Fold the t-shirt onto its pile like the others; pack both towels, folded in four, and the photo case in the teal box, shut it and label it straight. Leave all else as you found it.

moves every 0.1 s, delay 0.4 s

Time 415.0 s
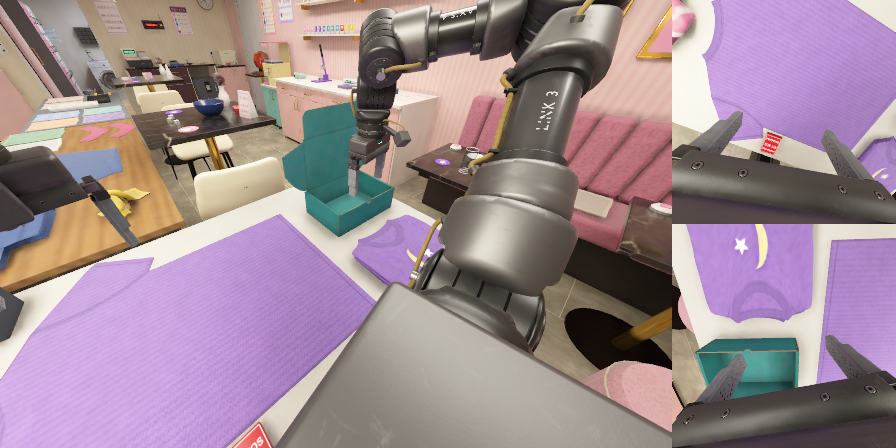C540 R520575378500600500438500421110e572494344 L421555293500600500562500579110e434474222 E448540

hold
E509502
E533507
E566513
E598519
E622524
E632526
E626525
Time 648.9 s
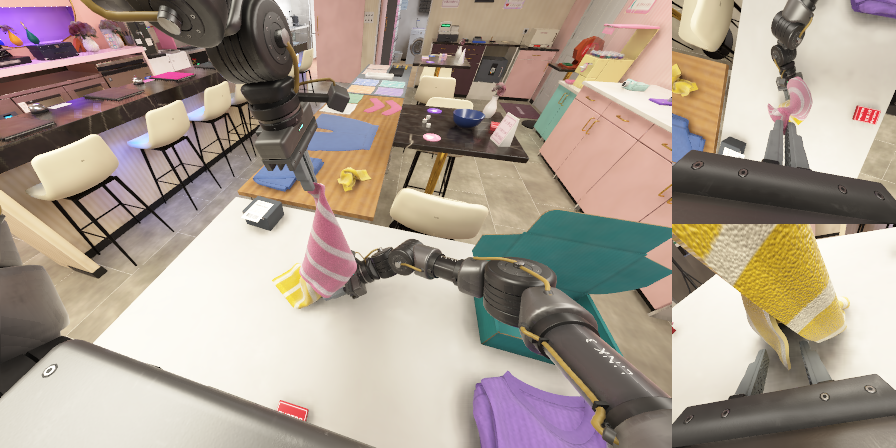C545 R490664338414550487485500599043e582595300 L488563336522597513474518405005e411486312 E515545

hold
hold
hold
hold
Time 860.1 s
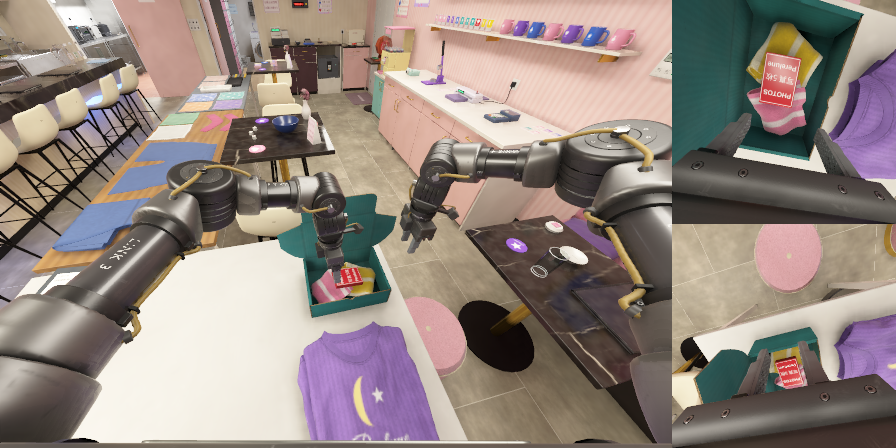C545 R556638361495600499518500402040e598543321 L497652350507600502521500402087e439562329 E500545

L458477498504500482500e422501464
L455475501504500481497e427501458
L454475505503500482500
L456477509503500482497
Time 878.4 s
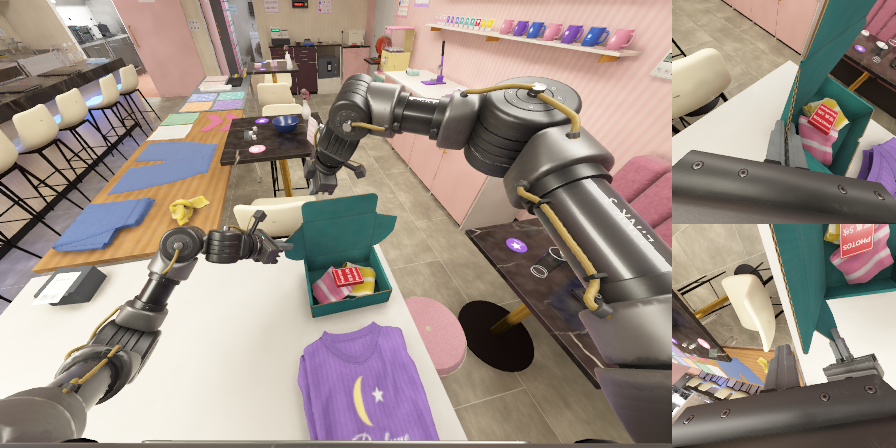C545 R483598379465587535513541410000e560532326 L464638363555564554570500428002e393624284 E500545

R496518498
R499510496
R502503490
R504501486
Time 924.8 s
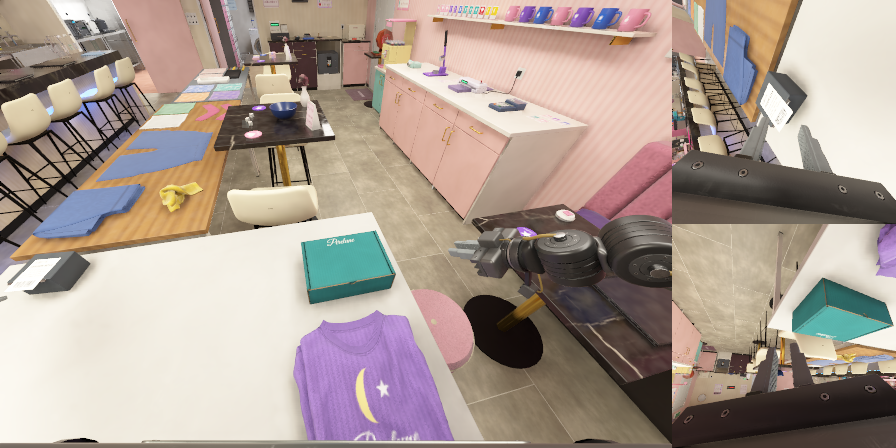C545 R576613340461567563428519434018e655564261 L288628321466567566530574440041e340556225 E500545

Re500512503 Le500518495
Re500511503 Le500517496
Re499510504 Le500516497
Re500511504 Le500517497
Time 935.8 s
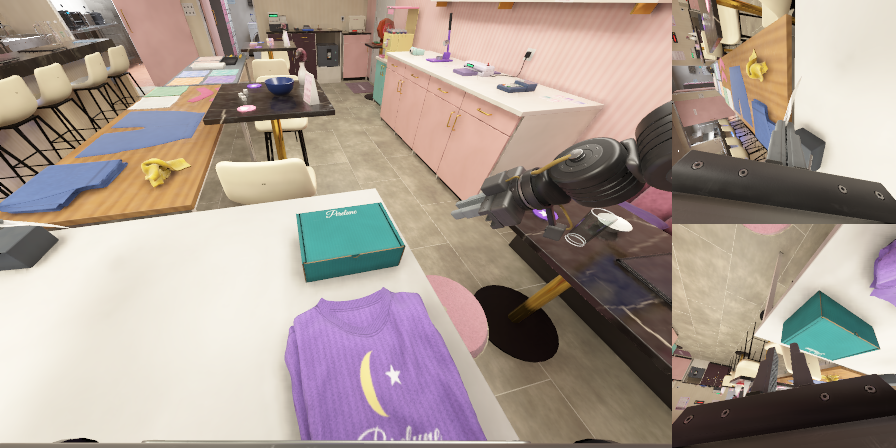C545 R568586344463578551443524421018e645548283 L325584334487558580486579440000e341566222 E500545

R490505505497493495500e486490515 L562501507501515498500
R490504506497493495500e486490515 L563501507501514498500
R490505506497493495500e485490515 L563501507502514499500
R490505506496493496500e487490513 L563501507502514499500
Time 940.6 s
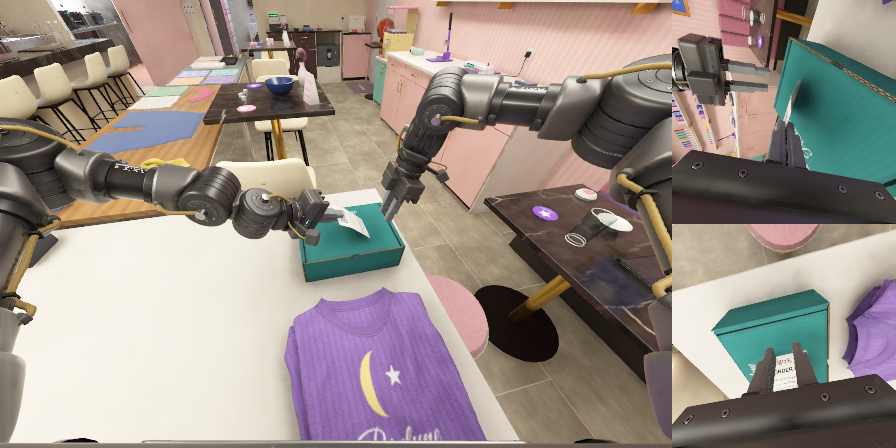C545 R533603359476597495520499402024e593525319 L503598353573548549451586488000e392541318 E500545

R490504497501500498500 L494509498e495508498
R490504498501500498500 L494508498
R489503498500500498500 L495508498
R489503498500500498500 L495508499
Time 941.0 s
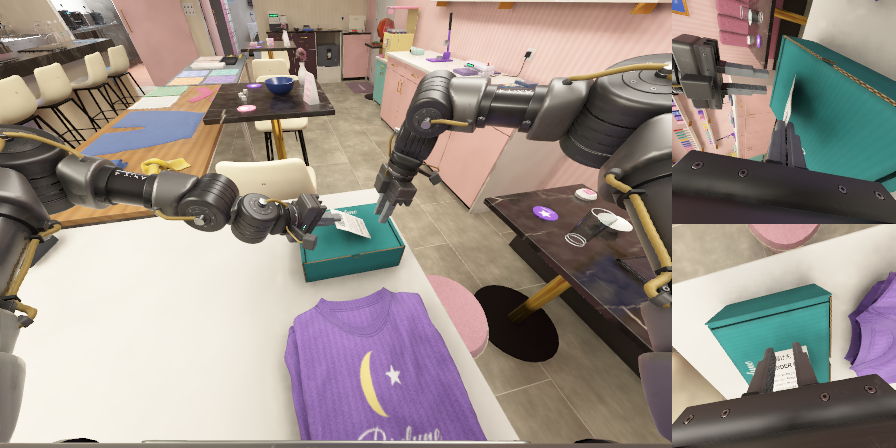C545 R529605359479598495520500402024e590526321 L501601353572548549451586488000e391543318 E500545

R490504497501500497500 L496508499
R490504497 L496507499
R490504498500500498500 L497507499
R490504498500500498500 L497508499
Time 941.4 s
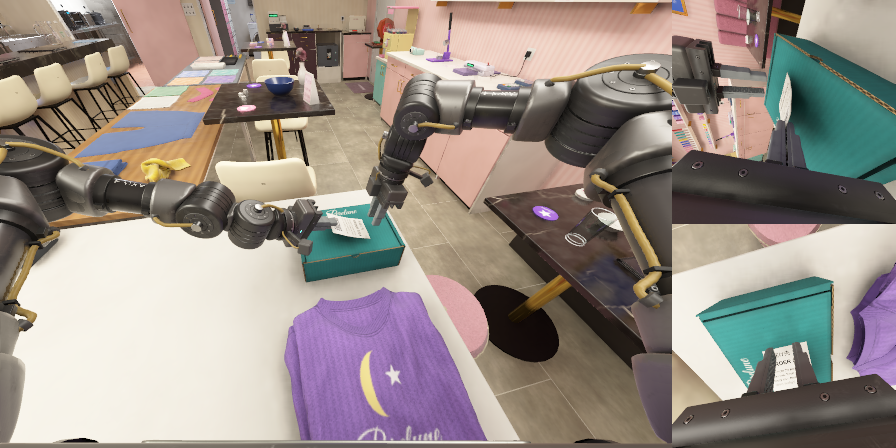C545 R525606358482598496520500402024e585526322 L499604353573548549451586488000e389546317 E500545

R490504498501500498500 L497508499
L497505500
R497501499
hold
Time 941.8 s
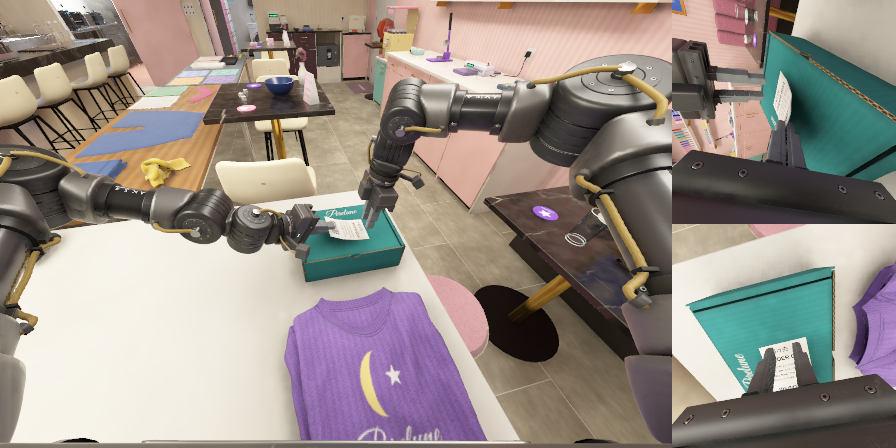C545 R520608357485599496520500402024e580526323 L498607352573548549451586488000e387549316 E500545

hold
hold
hold
hold
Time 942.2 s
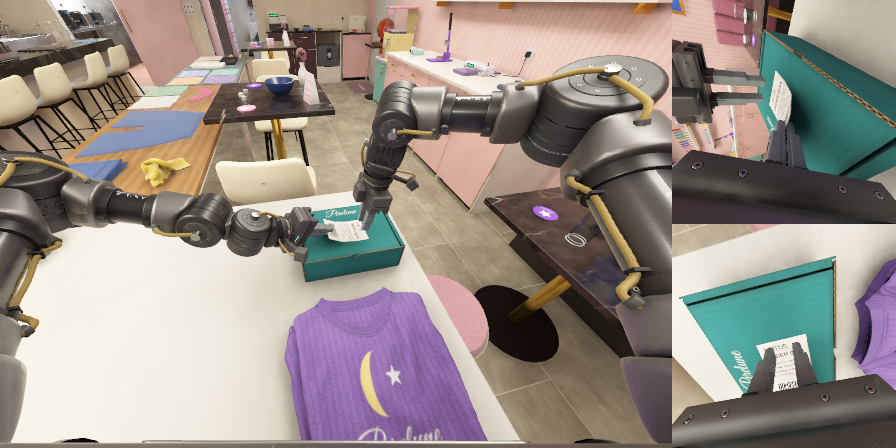C545 R518609357486599497520500402024e577527324 L497609352573548549451586488000e386551316 E500545

R501499500
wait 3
R498502500500500497500 L500500500500501500500
R497505499501500495500 L501500501
R496507499501500495500 L501500501500502499500
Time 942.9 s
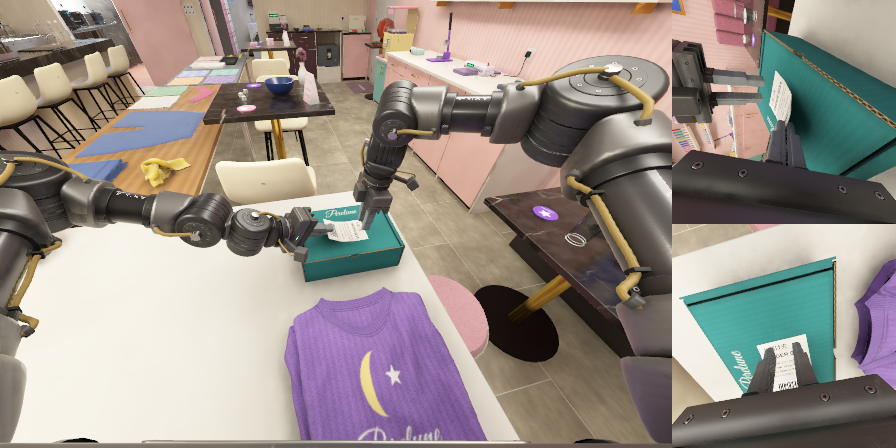C545 R519608357486599497520500402024e578527323 L497609352573548549451586488000e386551316 E500545

R497508499501500496500
R499508500501500497500 L500500500500501500500
R499508499500500497500
R500506500
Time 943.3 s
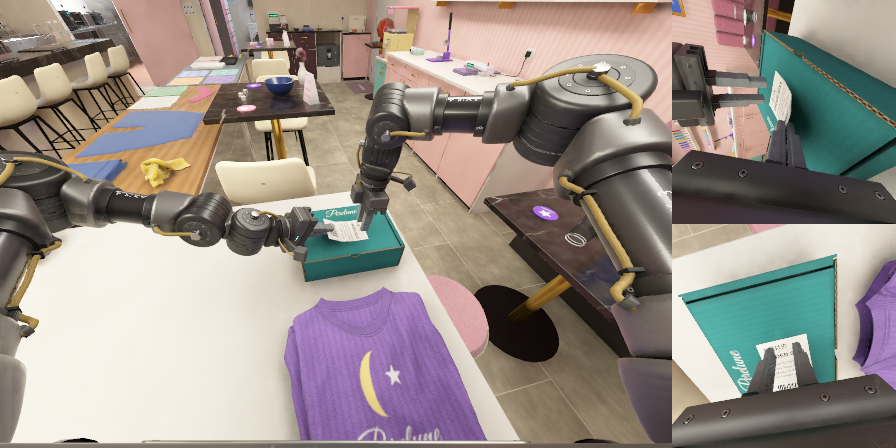C545 R518610356490600498520500402024e575526324 L497609352573548549451586488000e386551316 E500545

R500505500e497499500
R500503500
R500502499
hold
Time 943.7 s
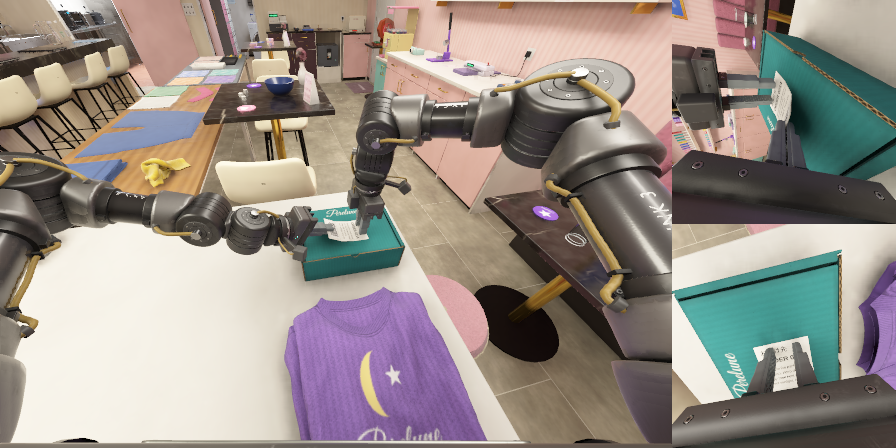C545 R517613356495600499520500402024e571528325 L497609353574548548451587489000e386551316 E500545

R500502500500500500500
hold
hold
L500499500500500500514
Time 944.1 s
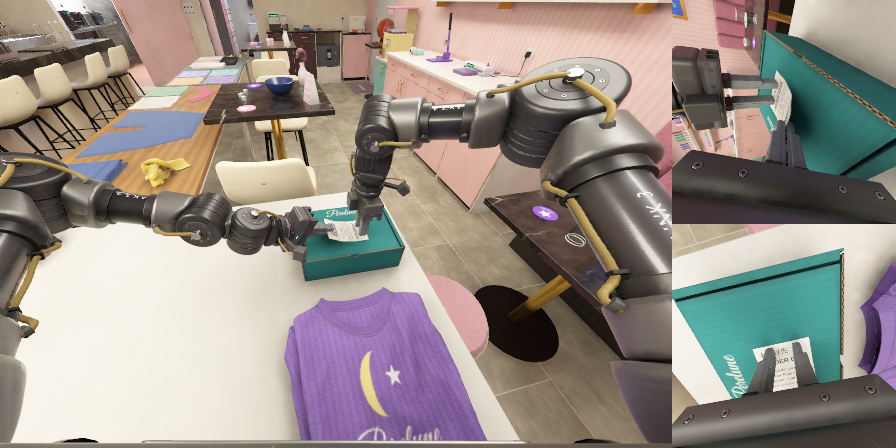C545 R517614356495600499520500402024e570527325 L497609353574548548451587489000e386552316 E500545

L500497500
hold
hold
hold
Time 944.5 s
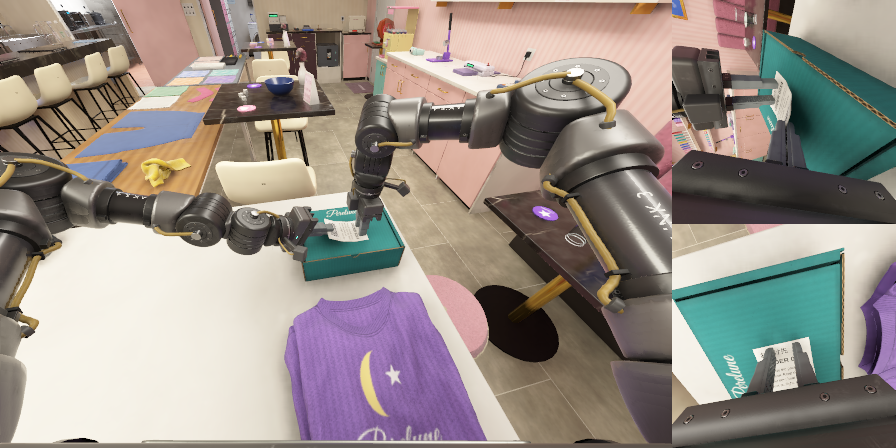C545 R517614357495600499520500402024e570528325 L497609353574548548451587489000e386552316 E500545

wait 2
L497499498
L495499496
L493498495
L493498495
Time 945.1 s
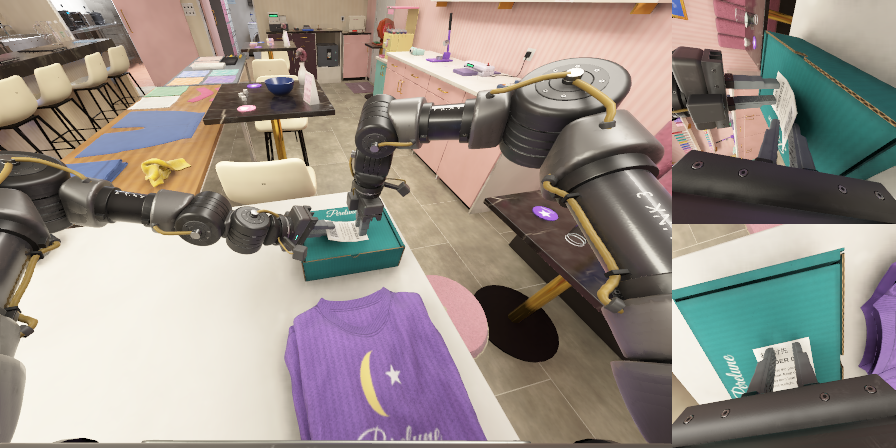C545 R517614357495600499520500402024e570528325 L497608353574548548451587489014e386551316 E500545

L493498496
L493498496
hold
hold
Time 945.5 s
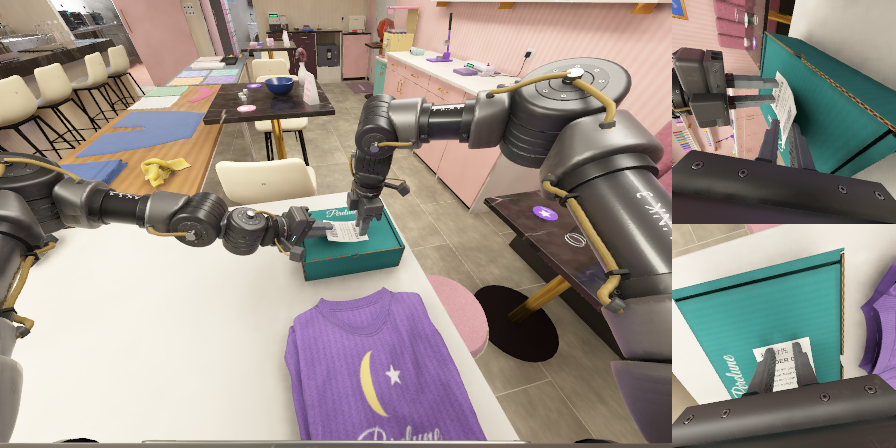C545 R517614357495600499520500402024e570528325 L495608351574548548451587489014e384551315 E500545

L500500500
hold
hold
L479501495497506500500e478493484
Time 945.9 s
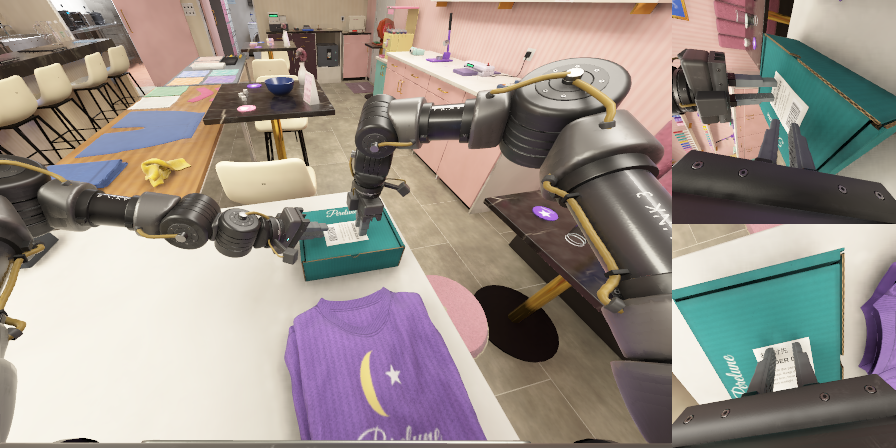C545 R517614357495600499520500402024e570528325 L493607350574548548451587489014e381551313 E500545

L459501491495512499500e461491469
L451500490494514498500e457494463
R499501499 L458501491494513498500
L471504495494511499500
L482507499494510499500
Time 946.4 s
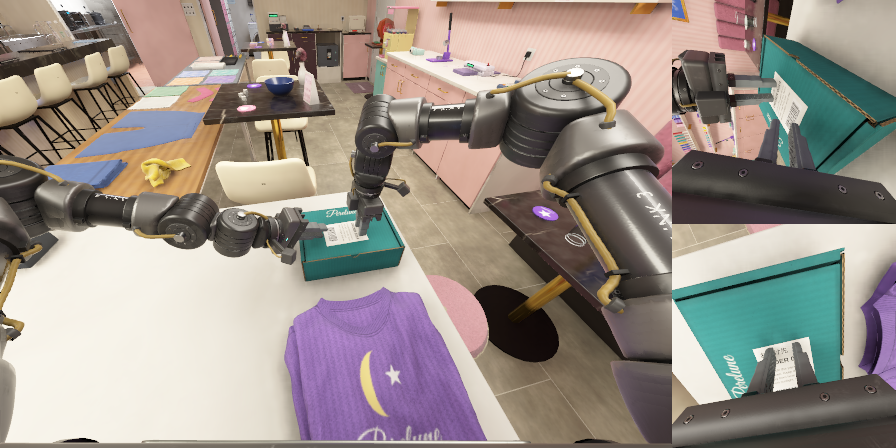C545 R517614356495600499520500402024e570528324 L490607349575548545451586489014e378550311 E500545

L490518501495509500500
L494528502496507500500
L498527502497504500500
L501519503
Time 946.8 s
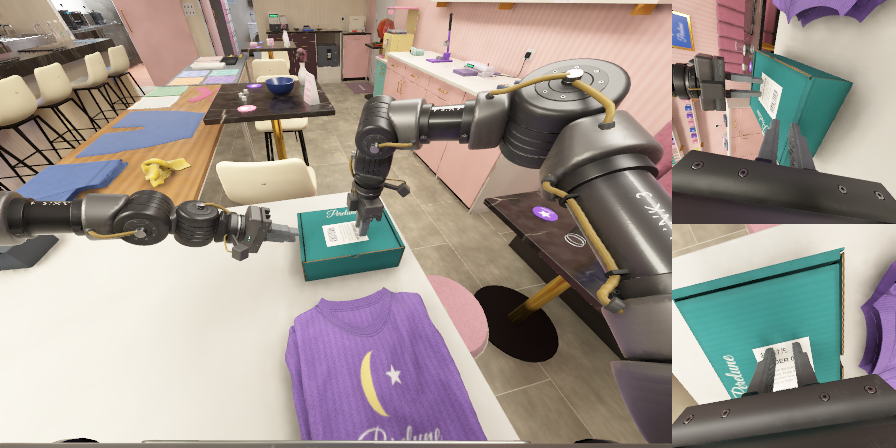C545 R517614356495600499520500402024e570528325 L474608346583549528451587491014e365549299 E500545

L506511503
L508508502500500500500
L506504502
L503501501
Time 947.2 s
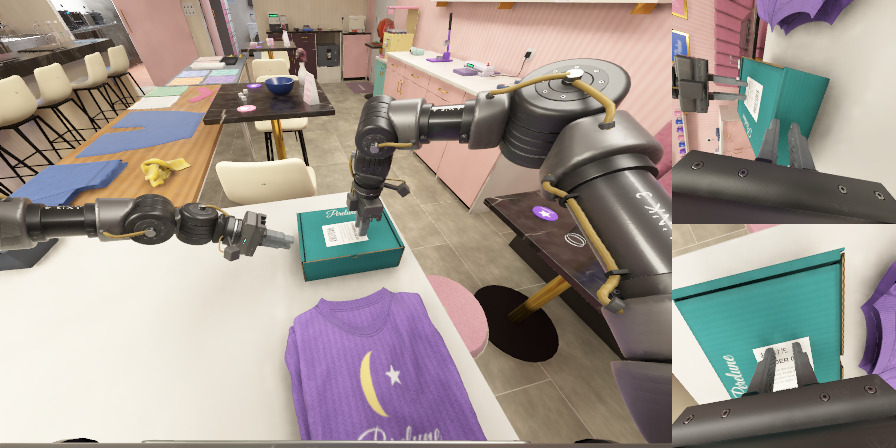C545 R517614356495600499520500402024e570528325 L471617346585550516451586491014e366553300 E500545

hold
hold
hold
R497501500
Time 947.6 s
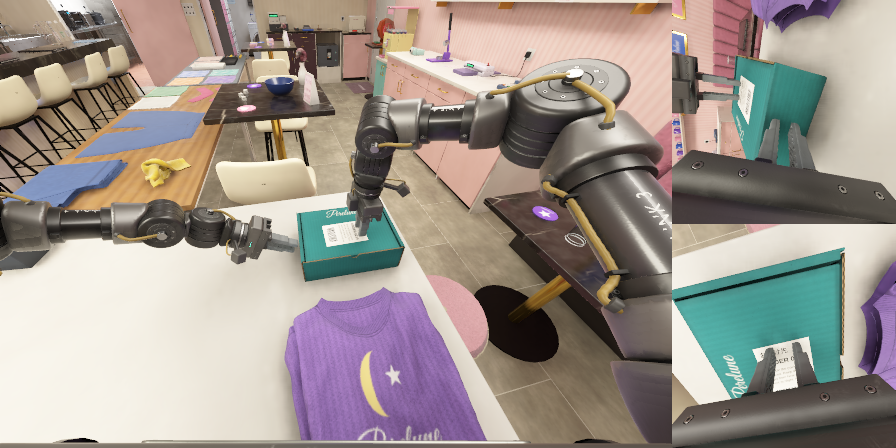C545 R517614356495600499520500402024e570528325 L473620347585550516451586491014e368555302 E500545

R494501499
R490501498
R487500497
R487500497
R488500497
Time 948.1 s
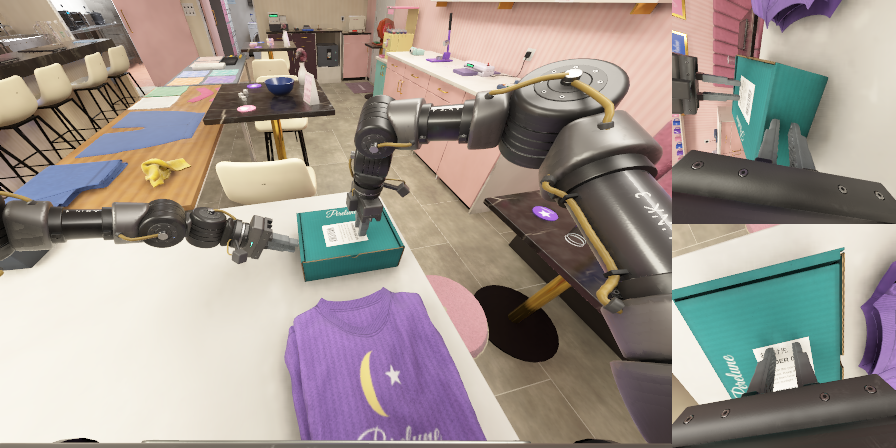C545 R516614356495600499520500402024e570528325 L473620347585550516451586491014e368555302 E500545

R488500497
R488500497
R488500497
R487500497
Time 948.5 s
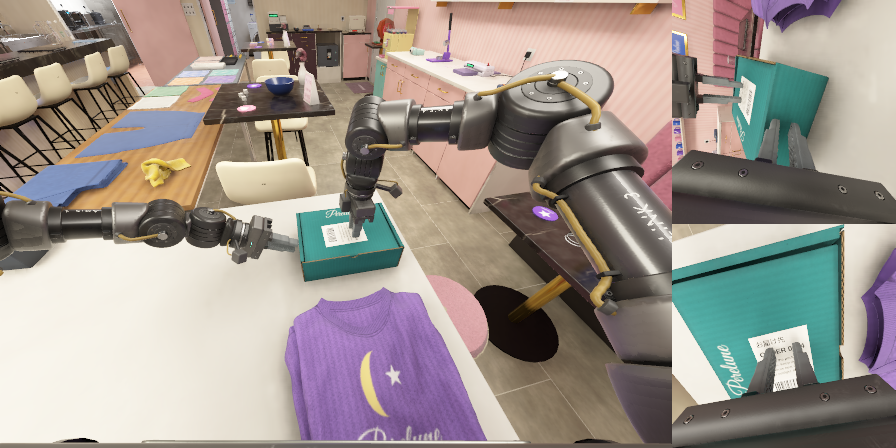C545 R512614355495600499520500402024e566528325 L473620347585550516451586491014e368555302 E500545

R488500498
R488500498
R488500497
R488500497
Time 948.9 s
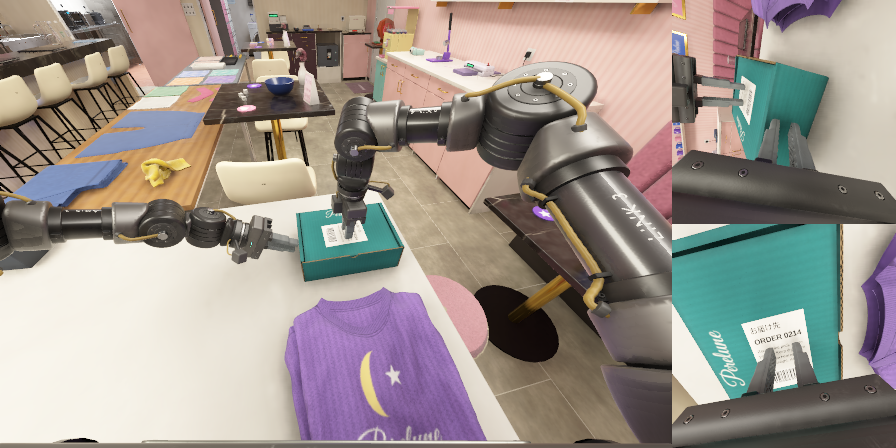C545 R507614354495600499520500402024e562529325 L473620347585550516451586491014e368555302 E500545

R488500497
R488500497
R488500497
R488500497
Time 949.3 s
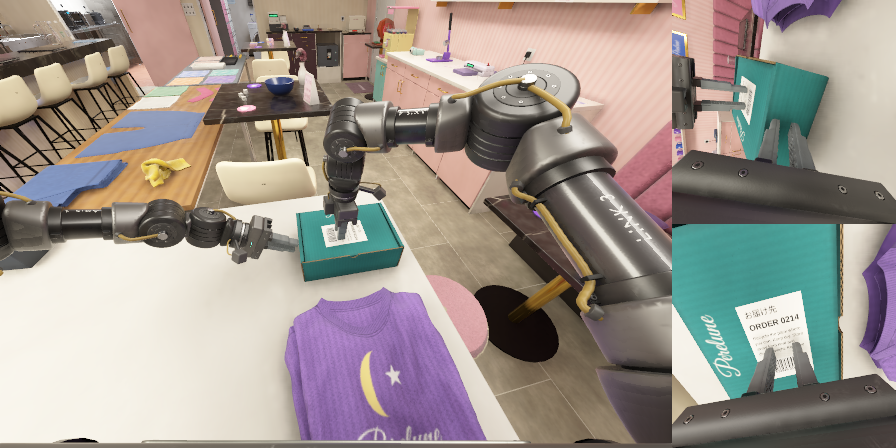C545 R502614353495600499520500402024e558529325 L473620347585550516451586491014e368555302 E500545

R488500497
R488500497
hold
hold
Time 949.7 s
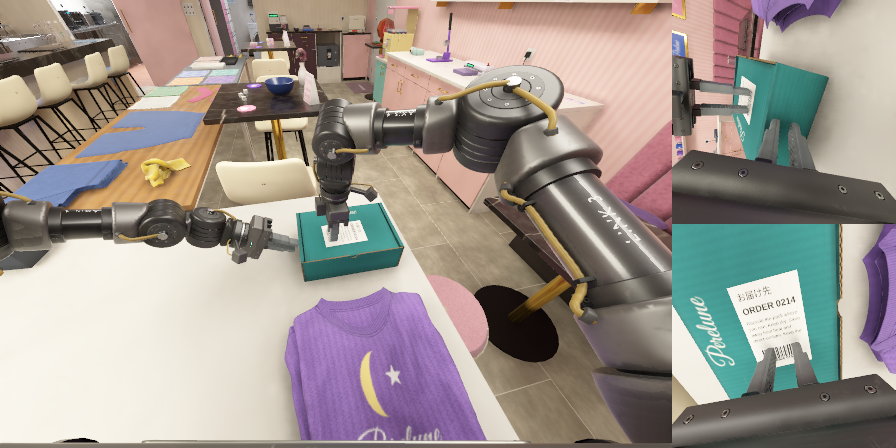C545 R497614352495600499520500402024e553529325 L473620347585550516451586491014e368555302 E500545

R500500500
hold
R500500500
R500498500500500500509
